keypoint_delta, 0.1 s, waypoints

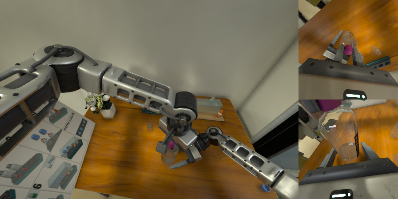R 85 540 196, -88 42 -23, -25 0 97, 79. L 83 426 193, 0 100 1, -63 0 78, 27. Base. Camera 569, 0 70 71, 100 0 0

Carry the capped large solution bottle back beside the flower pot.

R564476515500499503502501494 L485480499516499478483499520 B500500500
